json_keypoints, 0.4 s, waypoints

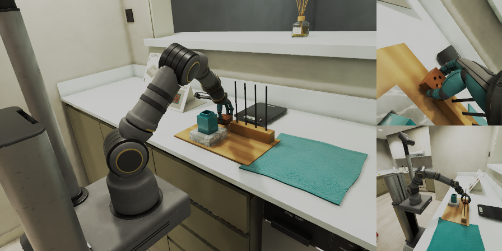R 595 105 961, 0 0 -100, 99 11 0, 43, tips 13 11 105, 16 67 105, 3 67 105. Base. Camera -208 -547 1416, 61 67 -42, 71 -70 -9
{"arm": {"points": [594.8, 105.3, 1081.4, 563.7, 101.7, 961.3, 626.8, 109.0, 961.5], "thumb": [12.8, 10.8, 104.8], "index": [16.5, 66.8, 105.3], "middle": [3.4, 66.9, 105.2]}, "base": [0.0, 0.0, 0.000]}

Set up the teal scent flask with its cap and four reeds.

{"arm": {"points": [552.8, 137.6, 1164.7, 528.2, 136.0, 1044.7, 577.7, 139.5, 1044.8], "thumb": [12.8, 21.7, 103.4], "index": [17.9, 58.3, 104.4], "middle": [3.4, 61.5, 104.5]}}
